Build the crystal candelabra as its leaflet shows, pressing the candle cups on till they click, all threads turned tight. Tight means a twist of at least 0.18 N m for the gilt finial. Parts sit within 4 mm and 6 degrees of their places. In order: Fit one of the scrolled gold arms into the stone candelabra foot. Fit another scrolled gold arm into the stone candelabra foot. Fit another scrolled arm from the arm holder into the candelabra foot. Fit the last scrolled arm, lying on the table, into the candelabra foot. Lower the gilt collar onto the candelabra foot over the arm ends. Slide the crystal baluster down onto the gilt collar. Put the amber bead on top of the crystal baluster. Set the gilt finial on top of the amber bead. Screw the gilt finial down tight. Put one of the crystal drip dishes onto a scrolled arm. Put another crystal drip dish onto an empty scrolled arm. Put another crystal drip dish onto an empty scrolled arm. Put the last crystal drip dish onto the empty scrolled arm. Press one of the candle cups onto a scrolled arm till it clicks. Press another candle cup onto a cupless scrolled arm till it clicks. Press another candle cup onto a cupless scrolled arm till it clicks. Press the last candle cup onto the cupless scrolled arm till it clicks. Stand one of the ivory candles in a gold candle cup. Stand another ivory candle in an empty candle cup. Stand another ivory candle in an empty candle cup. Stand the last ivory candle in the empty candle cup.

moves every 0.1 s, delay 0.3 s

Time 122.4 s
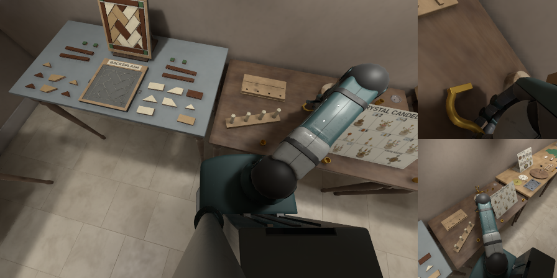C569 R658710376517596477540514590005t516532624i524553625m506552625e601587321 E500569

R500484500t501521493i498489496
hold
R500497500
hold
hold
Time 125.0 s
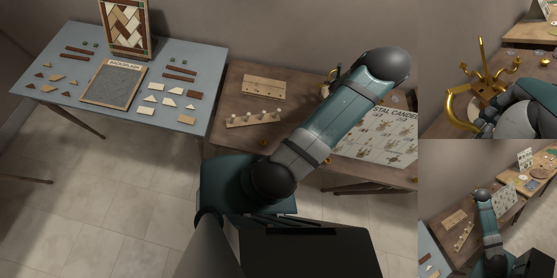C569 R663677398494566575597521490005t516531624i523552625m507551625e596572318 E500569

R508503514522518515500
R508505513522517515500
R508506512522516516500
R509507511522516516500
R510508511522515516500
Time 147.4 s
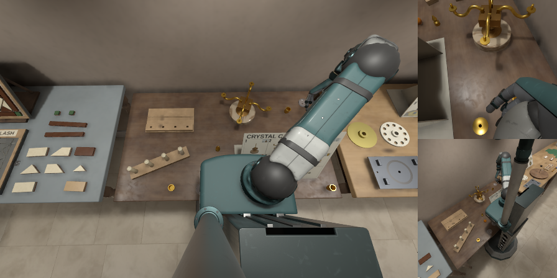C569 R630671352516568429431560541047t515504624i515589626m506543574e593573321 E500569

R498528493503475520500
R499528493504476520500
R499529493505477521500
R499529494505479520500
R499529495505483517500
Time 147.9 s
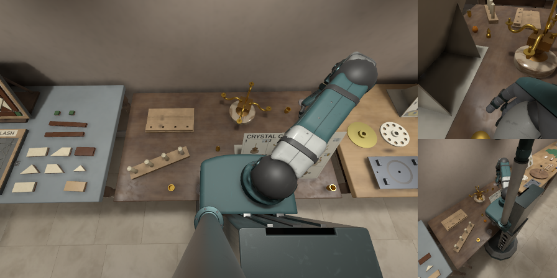C569 R629686349522579442404529502047t515504624i515589626m506543574e596588325 E500569

R499526497503489511500
R499520498501495506500
R499511499
hold
hold
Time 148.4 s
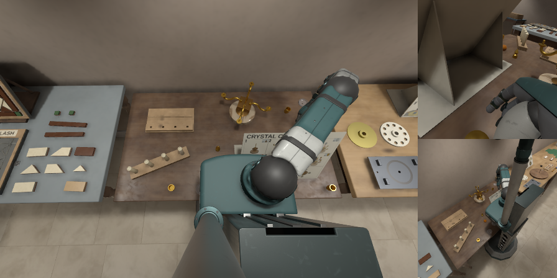C569 R629700346513588454403502475047t515504624i515589626m506543574e599604327 E500569

hold
R500506501t500505500i500496500
R500513501501500500500
R500517500t500505500
R500515500t500505500i500496500
R500511500500500500500t500504500
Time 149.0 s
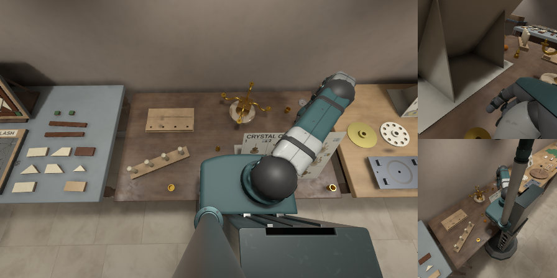C569 R629704346512588454404500473046t515505624i515589626m506543574e599609327 E500569

R500506500t500504500i500496500
R500503500t500503500i500496500
Rt500503500i500496500
Rt500503500i500495500
Rt500504500i500495500
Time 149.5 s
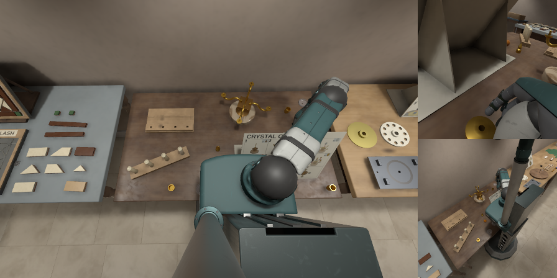C569 R628711346512588455404500473036t515512624i515583626m506543574e599615327 E500569

Rt500504500i500495500
Rt500504500i500494500
Rt500504500i500494500
R500499500t500504500i500494500
R500498500t500503500i500495499
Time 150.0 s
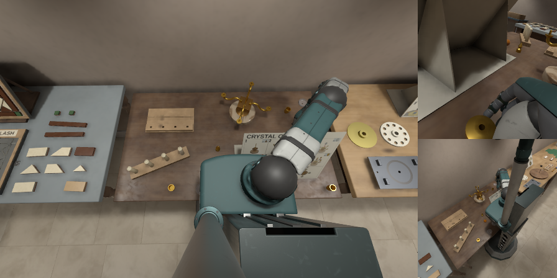C569 R629711346513588455404500473029t515516624i515577626m506543574e599615327 E500569

R500495500t501511498i501489497m500500498
R500490500t502518496i502482495m500500497
R500486500t502520495i502481495m500500497
R500484500t501521495i502480495m500500497
R500485500m500500497
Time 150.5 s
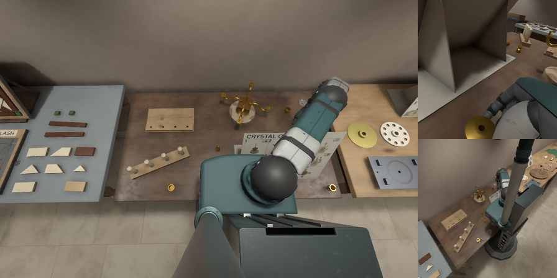C569 R629710346513588455404500473024t515518625i515572626m506543574e599614327 E500569

Rm500500497
R500497499t502520496m500500497
hold
R500500500m500500497
R499499500
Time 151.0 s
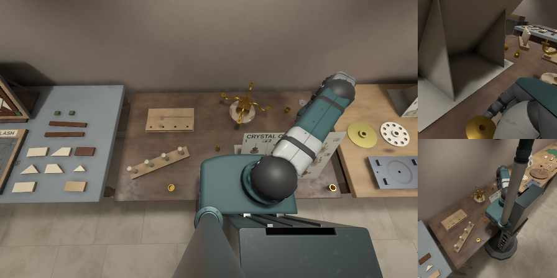C569 R629703346513588455404500473022t514520624i515571625m506543569e599608327 E500569

R494493501500500499500m500500497
R488486501500500497500
R480478503499504491500
R474473504499508484500m500501499
R473473505500513479500
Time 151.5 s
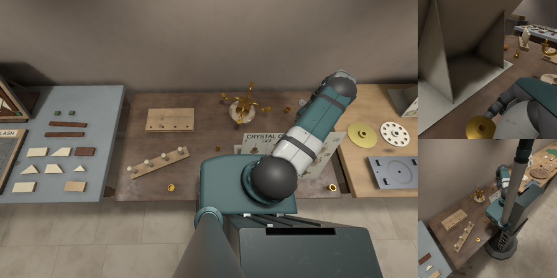C569 R627701346514588455404501473022t514520624i514571625m506543564e599606327 E500569

R476475504501518477500
R479477504502521478500
R479478505504522479500
R480478505505523480500
R480477505507524481500
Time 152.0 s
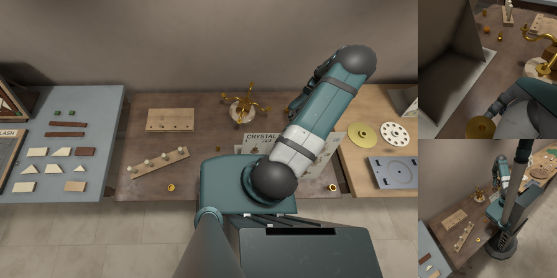C569 R614688349532580449406534495022t514520624i514571625m506544563e589579328 E500569

R481477506508525483500
R481477506509526485500
R481477506510527486500
R482477506511527488500
R482477506512527490500
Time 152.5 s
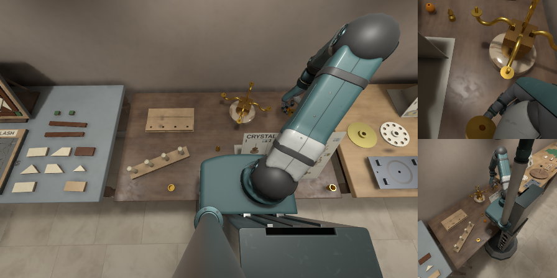C569 R603676352535574443431562538022t514521624i514571625m506544563e576558322 E500569

R482477507512527492500
R481476507513527493500
R481477507514527495500
R481477507516528497500
R481477507516527499500
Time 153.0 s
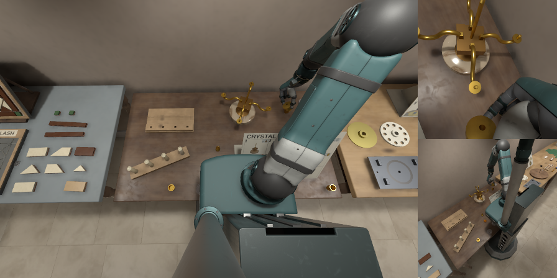C569 R593665356523579444468561573022t514521624i514571625m506544563e565543310 E500569

R480478507516526501500
R479479507517526502500
R478480508519526504500
R477482508519524506500
R475485508519523508500
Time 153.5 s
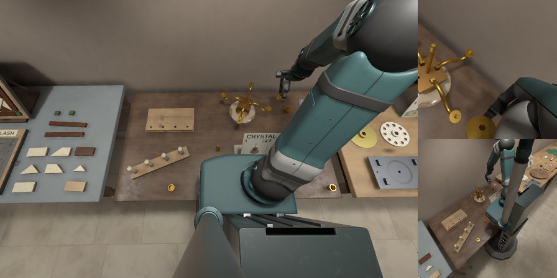C569 R581652361501594465518534592022t514521624i514571625m506544563e555532295 E500569

R473489509520522510500
R471493510520520512500
R470497509520518514500
R467501510517513514500
R466504511513507512500
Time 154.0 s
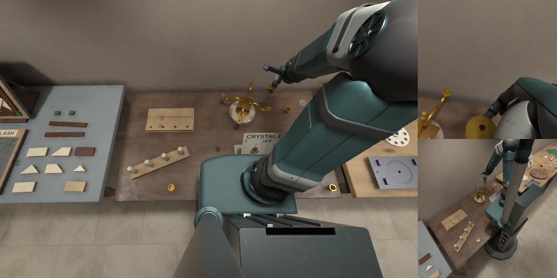C569 R568644367480598505554507584022t514520624i514571625m506544563e548527282 E500569

R472506510508502508500
R481507507504499504500
R490505503
R496502501
hold
